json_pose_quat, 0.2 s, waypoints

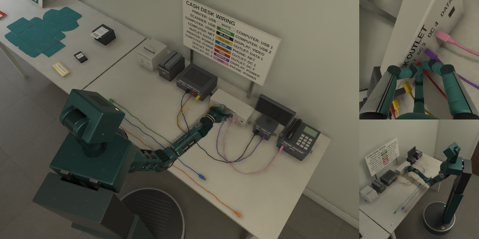R 642 -326 54, 71 -30 -64, -59 25 -77, 3, tips 0 0 144, 13 7 152, -13 8 151. Base. Camera -212 -349 1292, 50 17 -85, 28 -96 -3
{"arm": {"position": [0.642, -0.326, 0.054], "rotation": [0.236, -0.501, 0.753, -0.355], "gripper": 0.003, "thumb": [0.000, 0.000, 0.144], "index": [0.013, 0.007, 0.152], "middle": [-0.013, 0.008, 0.151]}, "base": [0.000, 0.000, 0.000]}

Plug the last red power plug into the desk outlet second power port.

{"arm": {"position": [0.641, -0.324, 0.054], "rotation": [0.236, -0.501, 0.754, -0.354], "gripper": 0.004, "thumb": [0.000, -0.001, 0.144], "index": [0.012, 0.007, 0.151], "middle": [-0.013, 0.007, 0.151]}}
